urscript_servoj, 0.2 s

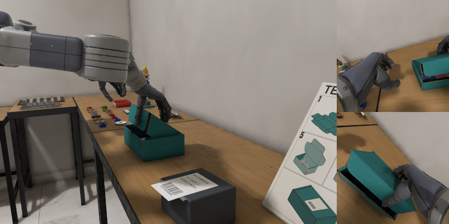R joints 20 81 -92 89 51 -67 60, 541 7 874, -2 0 -100, 96 28 -2, 88, tips 15 -8 124, 21 96 125, 4 94 125, -13 91 122, -28 93 108. L joints 78 103 -111 129 22 -40 113, 465 236 937, 34 -28 -90, -93 -26 -27, 45, tips 15 -17 125, 21 -77 125, 4 -77 126, -13 -77 122, -28 -79 110. Torso joints 515. Base. Camera 271 -930 1095, 33 92 -20, 94 -34 -3
servoj([0.3408, 1.4206, -1.6042, 1.5487, 0.8909, -1.1745, 1.0550]) # right
rq_move(21) # right
set_thumb([0.015, -0.008, 0.124]) # right
set_index([0.021, 0.096, 0.125]) # right
set_middle([0.004, 0.094, 0.125]) # right
set_ring([-0.013, 0.091, 0.122]) # right
set_little([-0.028, 0.093, 0.108]) # right
servoj([1.3617, 1.8011, -1.9342, 2.2527, 0.3754, -0.6903, 1.9786]) # left
rq_move(136) # left
set_thumb([0.015, -0.017, 0.125]) # left
set_index([0.021, -0.077, 0.125]) # left
set_middle([0.004, -0.077, 0.126]) # left
set_ring([-0.013, -0.077, 0.122]) # left
set_little([-0.028, -0.079, 0.110]) # left
set_torso([0.515])
set_base([0.000, 0.000, 0.0000])

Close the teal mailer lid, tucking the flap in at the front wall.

servoj([0.3562, 1.4016, -1.6551, 1.5925, 0.7848, -1.1432, 1.1294]) # right
rq_move(24) # right
set_thumb([0.015, -0.007, 0.125]) # right
set_index([0.021, 0.095, 0.125]) # right
set_middle([0.004, 0.095, 0.125]) # right
set_ring([-0.013, 0.092, 0.122]) # right
servoj([1.3608, 1.8057, -1.9317, 2.2522, 0.3807, -0.6890, 1.9786]) # left
set_index([0.021, -0.077, 0.126]) # left
set_little([-0.027, -0.079, 0.110]) # left
set_base([0.000, 0.000, -0.0001])
